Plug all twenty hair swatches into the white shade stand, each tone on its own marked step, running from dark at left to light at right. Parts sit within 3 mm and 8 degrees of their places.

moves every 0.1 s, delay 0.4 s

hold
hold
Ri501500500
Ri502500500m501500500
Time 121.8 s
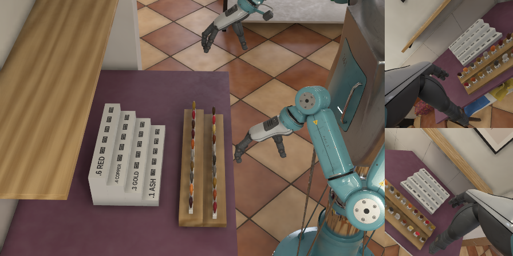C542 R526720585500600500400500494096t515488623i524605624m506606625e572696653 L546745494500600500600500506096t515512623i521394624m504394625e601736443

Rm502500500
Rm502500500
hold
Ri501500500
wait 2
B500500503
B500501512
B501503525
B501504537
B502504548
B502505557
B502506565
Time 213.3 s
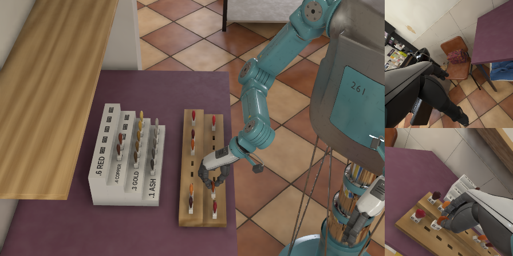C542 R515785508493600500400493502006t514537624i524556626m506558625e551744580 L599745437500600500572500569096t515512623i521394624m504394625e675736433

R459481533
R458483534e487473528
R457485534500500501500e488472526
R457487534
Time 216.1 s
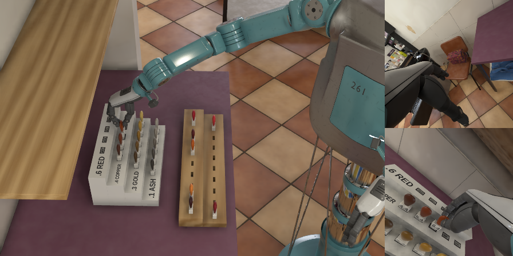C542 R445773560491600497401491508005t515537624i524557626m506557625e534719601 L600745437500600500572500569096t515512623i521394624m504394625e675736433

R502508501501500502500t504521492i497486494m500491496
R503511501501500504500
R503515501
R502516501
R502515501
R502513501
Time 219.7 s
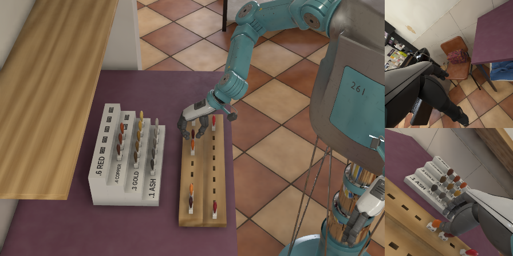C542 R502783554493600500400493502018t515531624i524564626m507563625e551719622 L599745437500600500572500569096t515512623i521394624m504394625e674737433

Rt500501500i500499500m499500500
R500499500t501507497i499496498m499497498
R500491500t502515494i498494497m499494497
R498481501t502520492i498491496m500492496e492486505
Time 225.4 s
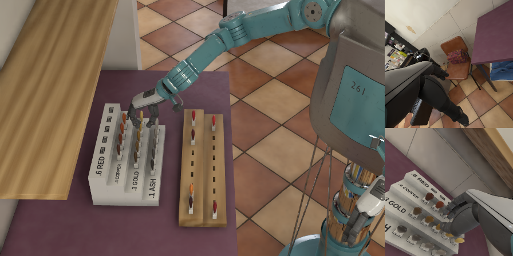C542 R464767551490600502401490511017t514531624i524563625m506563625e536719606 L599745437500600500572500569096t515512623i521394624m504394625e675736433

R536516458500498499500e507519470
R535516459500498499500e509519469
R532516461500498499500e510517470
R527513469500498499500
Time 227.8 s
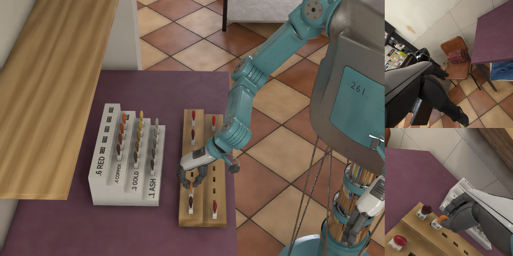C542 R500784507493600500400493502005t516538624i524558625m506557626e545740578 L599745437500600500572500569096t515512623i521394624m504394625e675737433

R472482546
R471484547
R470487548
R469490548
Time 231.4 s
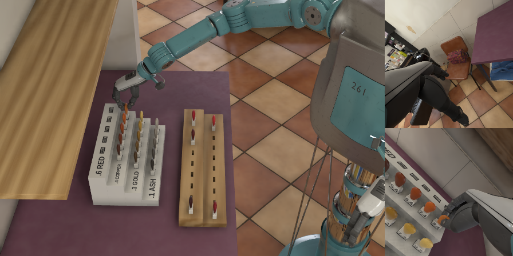C542 R446776584490599500401490498004t516538624i525557625m505556625e538710616 L600745437500600500572500569096t515512623i521394624m504394625e674737433

R501504501t500506498i499497499m500497499
R500503501t500499500i500501500m500501500
R500500500t500499500i501501500
R501490500t500498500i500502500m500502500
R502480497t500498500i500502500m500502500
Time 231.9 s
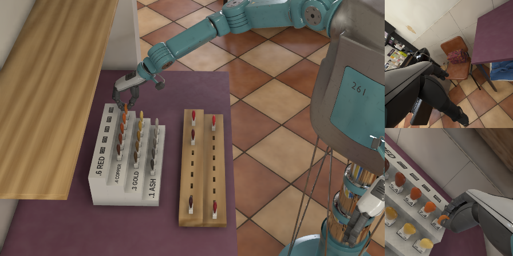C542 R446776584490599500401490498004t516538624i525558625m505556625e538710616 L600745437500600500572500569096t515512623i521394624m504394625e674737433

R507476487t500495500i500504500m500504500
R515478475i500503500
R522485464m501503500e499496501
R526492457500501499500i499501500e499505496
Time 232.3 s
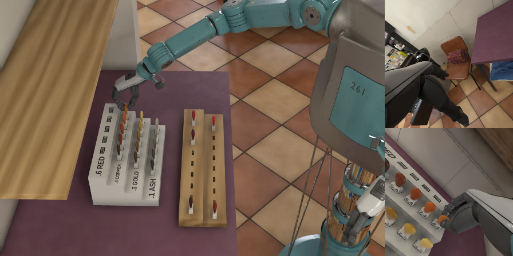C542 R446775584491600500400491498009t516535624i525560626m505558625e538709616 L599745437500600500572500569096t515512623i521394624m504394625e674737433

R529499453
R529502453m500501500
R529505453500501499500
R529507452
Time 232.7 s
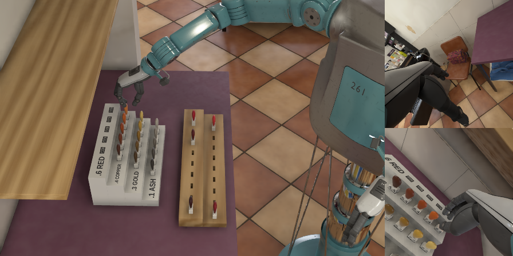C542 R452766574490600500400490498017t515531624i525563626m506562625e538705619 L599745437500600500572500569096t515512623i521394624m504394625e674737433

R528509452
R528510453
R528511454499501500500
R529512453
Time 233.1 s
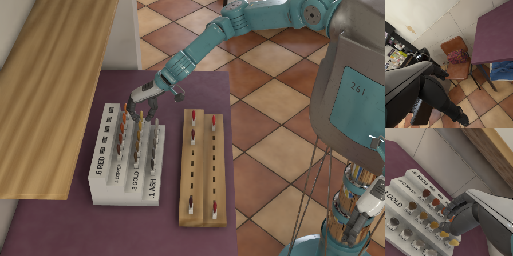C542 R464767555491600500400491499018t515531624i524563626m506563625e538713613 L599745437500600500572500569096t515512623i521394624m504394625e674737433

R529513453500501499500e503522463
R528513454
R527513454
R528513454
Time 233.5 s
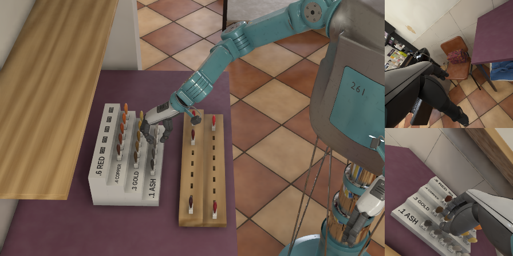C542 R476771535492600500400492500018t515531624i524563626m506563625e538726600 L599745437500600500572500569096t515512623i521394624m504394625e674737433

R527513456500501500500
R526512459
R521510466
R515507475e505502478
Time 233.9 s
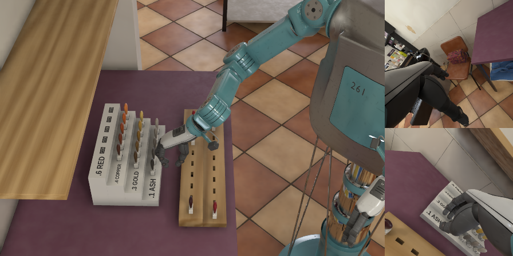C542 R488776515492600500400492501018t515531624i524563626m506563625e540735584 L599745437500600500572500569096t515512623i521394624m504394625e674737433

R508503487
R503501496499500499500
hold
hold
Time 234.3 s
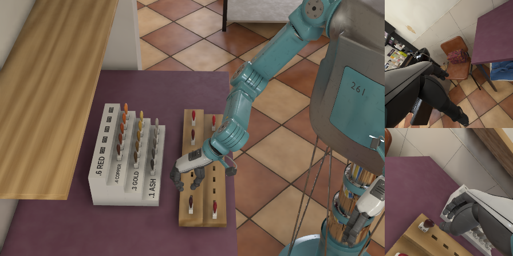C542 R498781498492600501400492502018t515531624i524563626m506563625e545740568 L599745437500600500572500569096t515512623i521394624m504394625e674737433

hold
hold
R500509500
R500518500t500503500i500496500m500497500
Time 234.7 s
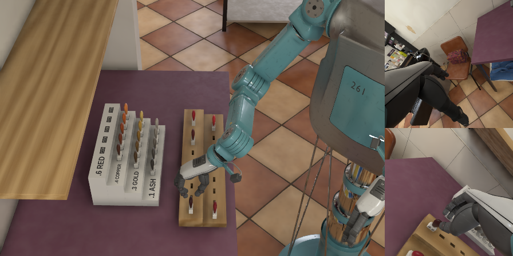C542 R500782494493600500400493502018t515531624i524563626m506563625e545740565 L599745437500600500572500569096t515512623i521394624m504394625e675736433

R500519500t500505500i500494500m500495500
R500514500i500494500
R500507500t500504500i500494500m500495500
Rt500504500i500494500m500495500
Rt499500500i500498500m500499500
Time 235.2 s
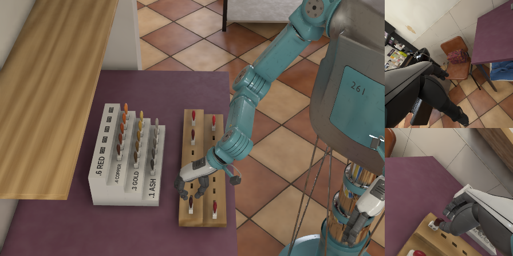C542 R500785494493600500400493502017t515531624i524563626m506563625e546741565 L599745437500600500572500569096t515512623i521394624m504394625e675736433

R500499501t500508497i499496498m500498498
R499490501t501516494i498493496m500495496
R497477502t502521492i498491496m499492496
R488468507t502519493
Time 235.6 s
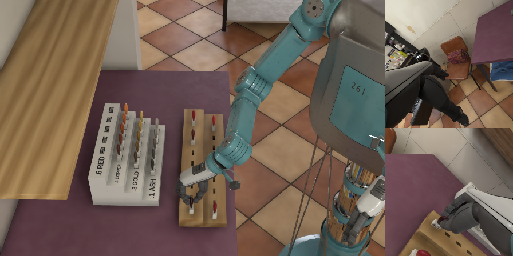C542 R500789494493600500400493502008t516535625i524557626m506558626e547741565 L599745437500600500572500569096t515512623i521394624m504394625e675736433

R479465514i498490496m499491496
R469466521t503518493
R463468525e479482517
R459471528e479480518
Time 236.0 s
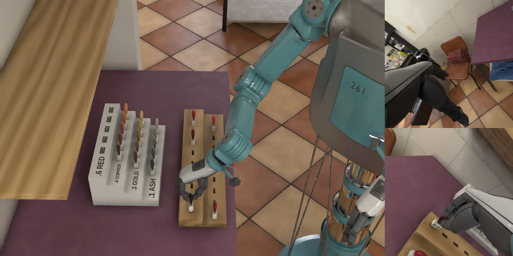C542 R500784495493600500400493502005t515537624i524556625m506558625e546741566 L599745437500600500572500569096t515512623i521394624m504394625e675736433

R457474529e482481518
R456478530501501501500e485482516
R455480529e486482514
R454483530500500501500e487482512
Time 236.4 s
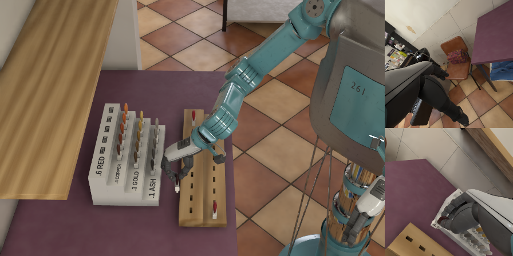C542 R488770503493600500400493502005t515537624i524556625m506557625e539735572 L599745437500600500572500569096t515512623i521394624m504394625e675736433

R453487530e488482510
R452491530
R452494529
R453499526
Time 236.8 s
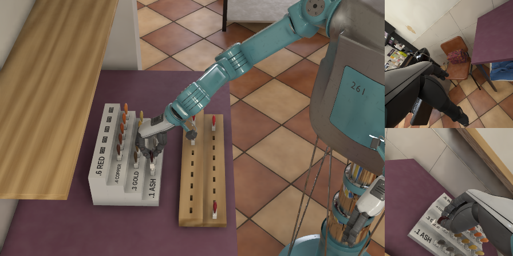C542 R472761514493600501400493503005t515537624i524556625m506557625e532727578 L599745437500600500572500569096t515512623i521394624m504394625e675737433

R455504523
R463509517
R473511511
R486508505
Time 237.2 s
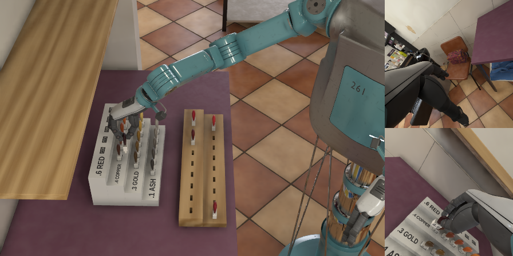C542 R452756526492600500400492502005t515537624i524556625m506557625e527720581 L599745437500600500572500569096t515512623i521394624m504394625e675736433

hold
R500501500
hold
R500501500500501500500
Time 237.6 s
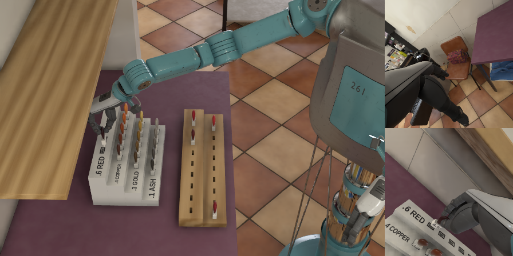C542 R434759536493600500400493503005t515537624i524556625m506557625e524715574 L599745437500600500572500569096t515512623i521394624m504394625e675736433

R499506499501506500500
R498512499502511499500
R499513498502508499500
R500510499
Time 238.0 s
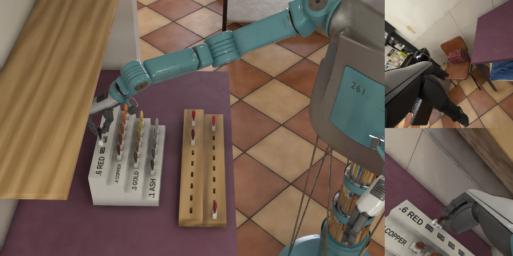C542 R433760536492600500400492502005t515537624i524556625m506557625e523714574 L599745437500600500572500569096t515512623i521394624m504394625e675736433

R500509500
R500508501
R500505500
hold
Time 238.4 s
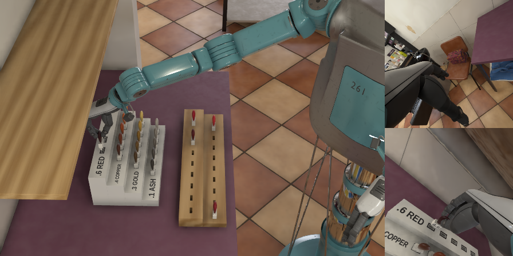C542 R432764536493600503401493513005t515537624i524556625m506557625e523714568 L599745437500600500572500569096t515512623i521394624m504394625e675736433

hold
hold
R501507501500500500500t504520493i497489496m500491496
R502511501500500501500t504520492i497488495
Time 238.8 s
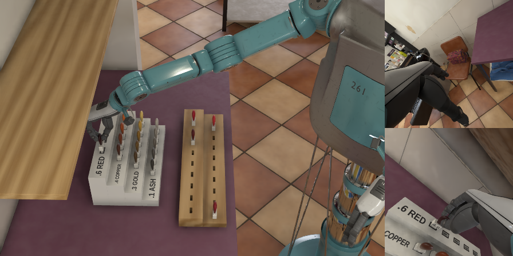C542 R432766536493600503401492513005t515537624i524556625m506557625e524714567 L600745437500600500572500569096t515512623i521394624m504394625e675736433

R503513501
R503515502
R501514502
hold
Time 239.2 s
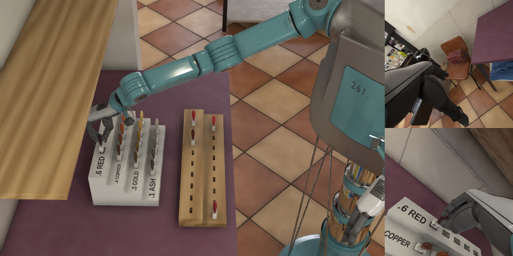C542 R432767536492600503401492513005t515537624i524556625m506557625e524715567 L600745437500600500572500569096t515512623i521394624m504394625e675736433

hold
R501507501t502515495i497491497m500493497
R500504500t501505499i499497499m500497499
R499503500t500499500i500501500m500501500
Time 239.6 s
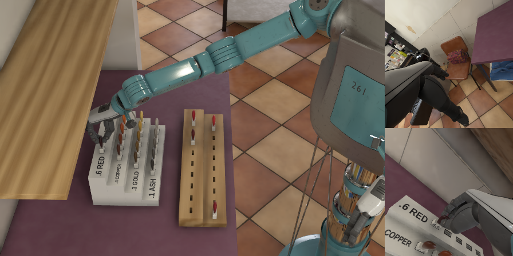C542 R432768536491600503401491513004t516537624i525556625m506557625e524716568 L600745437500600500572500569096t515512623i521394624m504394625e675736433

R500500500t500499500
R501491500t500499500i500502500m500502500
R503480501t500498500i500502500m500502500
R512475506t500497500i500504500m500504500
R525479514500499500500t500497500i500505500m500503500
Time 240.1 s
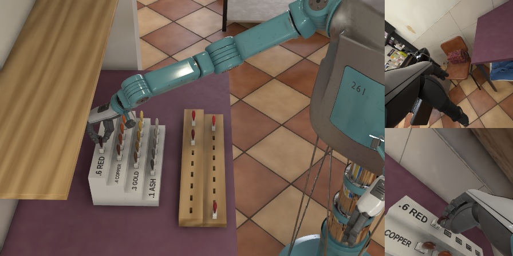C542 R432768536491600503401491513007t515536624i524556625m507558625e524716567 L600745437500600500572500569096t515512623i521394624m504394625e675737433

R537492520500498500500t500497500e513510554
R544503523499498499500m500501500
R547512524499498499500
R547516524500497499500
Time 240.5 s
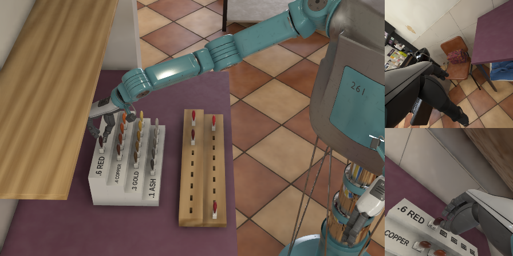C542 R434762537492600503401491513012t515534624i524559625m507561625e524716572 L599745437500600500572500569096t515512623i521394624m504394625e675736433

R547519523500497499500i499500500
R546521522
R545522522499498499500
R545522521
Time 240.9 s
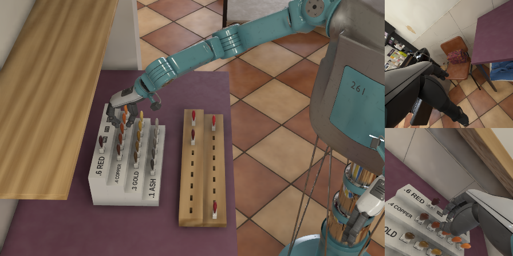C542 R451761546491600502401491510017t515531624i524563625m507563625e531720595 L599745437500600500572500569096t515512623i521394624m504394625e675736433

R546522520500498499500
R546521519500498499500e521488528
R545519518500497499500
R543517515
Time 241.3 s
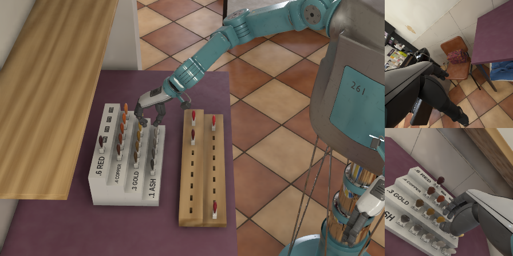C542 R471770555491600501401491507017t515531624i524563625m507563625e541718613 L599745437500600500572500569096t515512623i521394624m504394625e675736433

R536513512500499499500
R527508508
R515504504
hold
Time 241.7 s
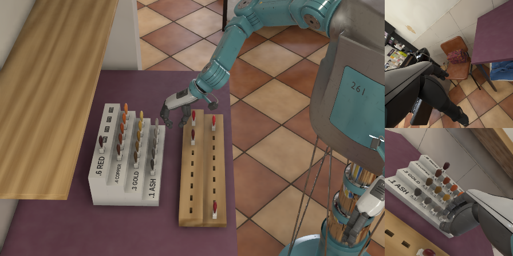C542 R490778563492600500400492503017t515531624i523563625m507563625e551713626 L599745437500600500572500569096t515512623i521394624m504394625e675737433

R500500500
hold
R500501500
R500509500
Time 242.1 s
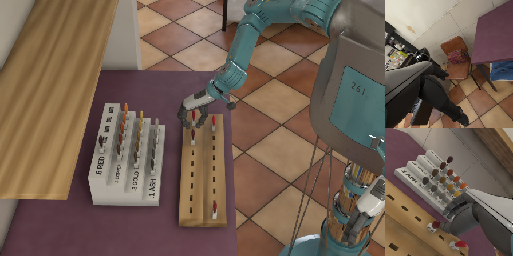C542 R502782566492600500400492502017t515531624i523563625m507563625e558713630 L599745437500600500572500569096t515512623i521394624m504394625e674737433

R500518500t500502500i500497500m500498500e501508496
R500518500t500504500i500495500m500496500
R500513500i500495500m500496500
R501507500t500504500i500494500m500495500
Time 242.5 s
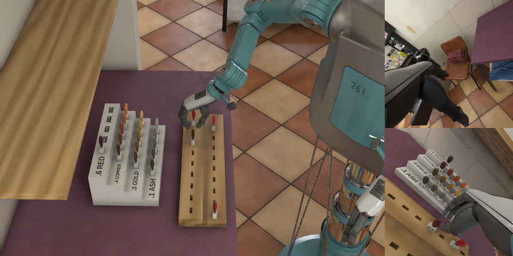C542 R502782566493600500400493502017t515531624i523563625m507563625e558713630 L599745437500600500572500569096t515512623i521394624m504394625e674737433

R500503500t500504500i500494500m500495500
Rt500499500i500498500m500495500
R500499500t500503499i500497499m500499499
R500490500t501511496i499495497m499497497
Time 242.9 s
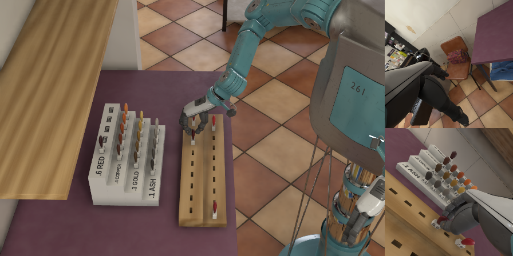C542 R502789566493600500400493503010t515534624i524558626m507559625e559717629 L599745437500600500572500569096t515512623i521394624m504394625e674737433

R497478500t502520493i498492496m499495496
R489470497t502520493i498492497m499493497
R480467494i498491497e480481498
R470466490t502517494m500492497e474481493
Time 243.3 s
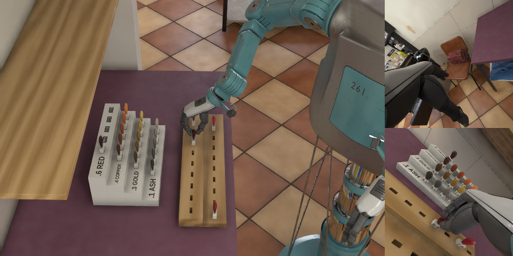C542 R502788566493600500400493503008t515534624i524556626m507557625e559717628 L599745437500600500572500569096t515512623i521394624m504394625e674737433

R462466488i498490496e471482488
R458470487e471485485
R456473487
R454477487
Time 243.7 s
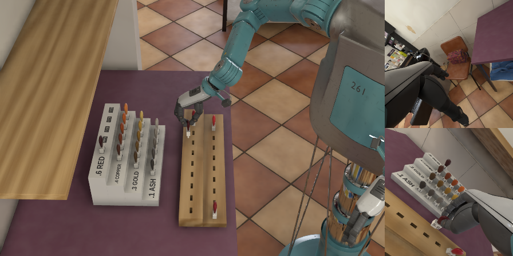C542 R496776565493600500400493502005t515537624i524556626m506557625e554711629 L599745437500600500572500569096t515512623i521394624m504394625e674737433

R452479487500500501500
R451483486
R450486485
R449489485
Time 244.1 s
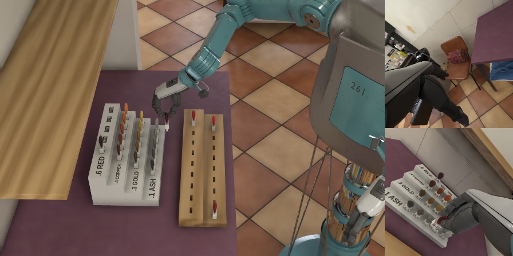C542 R481765560493600500400493502005t515537624i524556625m507557625e542704623 L599745437500600500572500569096t515512623i521394624m504394625e674737433

R449493486
R451499487
R454505489
R463509492
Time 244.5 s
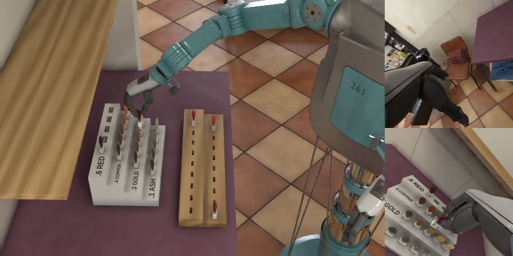C542 R460758555493600501400493503005t515537624i524556625m507557625e535710611 L599745437500600500572500569096t515512623i521394624m504394625e674737433

R474510495
R486507498
hold
hold
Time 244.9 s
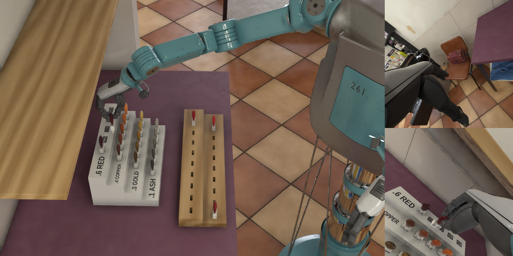C542 R438757549493600500400493502005t515537624i524556625m507557625e527714592 L599745437500600500572500569096t515512623i521394624m504394625e674737433

R500500500500500501500
R500501500500501501500t503517494
R499506500501506500500
R499512499502511499500
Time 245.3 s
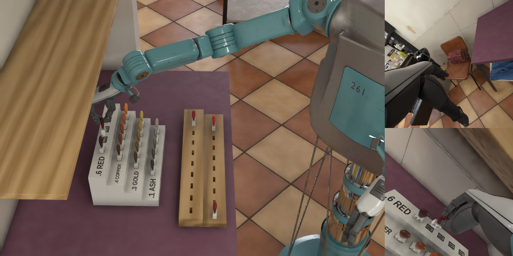C542 R433760548493600500400493502005t515537624i524556625m507557625e524714584 L599745437500600500572500569096t515512623i521394624m504394625e674737433

R499513499
R499511499501503500500
R500509501
R500508500
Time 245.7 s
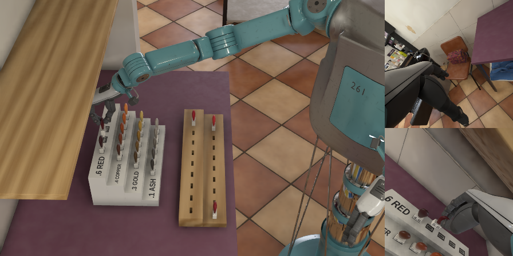C542 R433761548492600502401492508005t515536624i524556625m507557625e524714583 L599745437500600500572500569096t515512623i521394624m504394625e674737433

R500505500
hold
hold
hold
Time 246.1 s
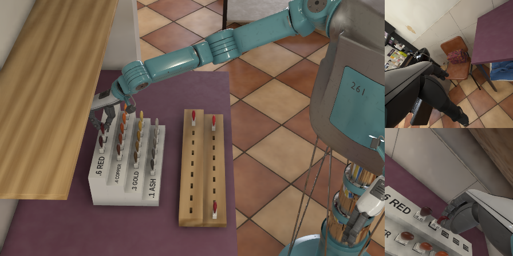C542 R432766548493600503401492513005t515536624i524556625m507557625e524715579 L599745437500600500572500569096t515512623i521394624m504394625e674737433

R501507501500500501500t503519492i498490496m499491495
R502511501
R503514501501499501500
R502515501i497489496
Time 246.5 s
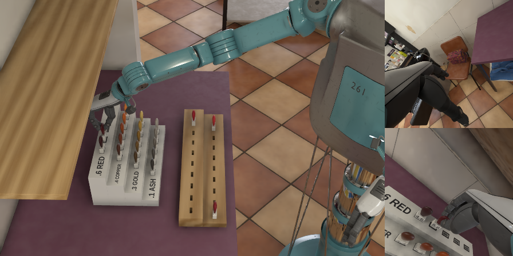C542 R432766548493600503401492513005t515536624i524556625m507557625e524715578 L599745437500600500572500569096t515512623i521394624m504394625e674737433

hold
R501510502
hold
hold
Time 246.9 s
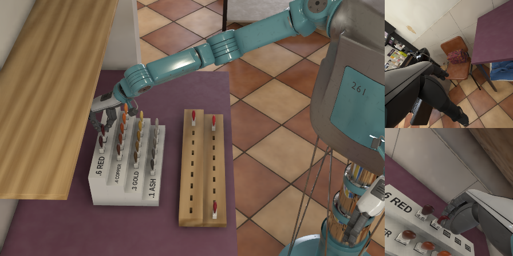C542 R433768548490599503401490512005t515537623i525555625m506557624e525717579 L600745437500600500572500569096t515512623i521394624m504394625e674737433

R500507501t502510497i499494498m500495498
R500504500t500499500i500499500m500499500
R499503500i500501500m500501500
R499500499500500499500t500499500i500502500m500502500
R501489499t500499500i500503500m500503500
R504477498t500498500i500503500m500503500
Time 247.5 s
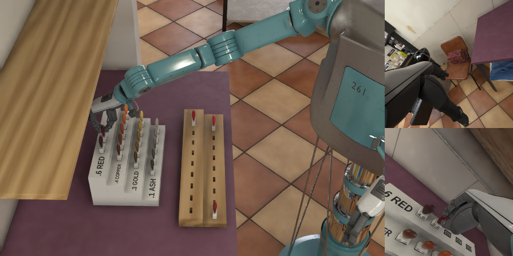C542 R433768548490599503401490512005t515537623i524556625m507557624e525717579 L600745437500600500572500569096t515512623i521394624m504394625e674737433

R514471492i500503500
R526474484500499500500t500498500i500504500m500502500
R537484477t500498501e506504517
R543495473499498499500i499503500m500502501
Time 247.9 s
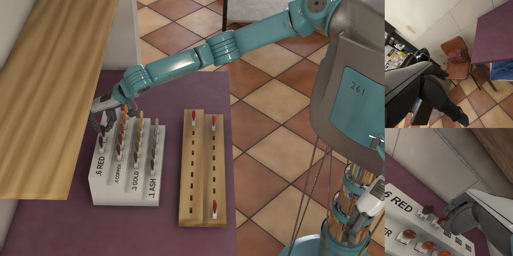C542 R433767548491600504401491512009t515534624i525558626m507559625e525717579 L599745437500600500572500569096t515512623i521394624m504394625e674737433

R546505471t500498501
R547511471500498499500
R546515470
R545517471500499499500
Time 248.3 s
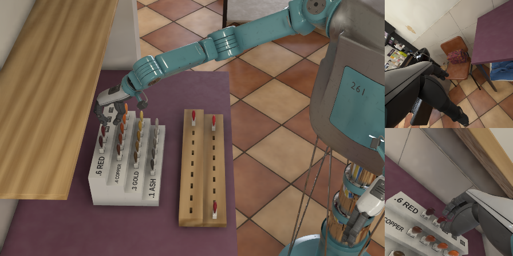C542 R442757542491599503401490511015t515532624i524562626m507562625e526717586 L599745437500600500572500569096t515512623i521394624m504394625e674737433

R545518472499499499500
R545520472499498499500e511516492
R544521473
R543521473500498499500
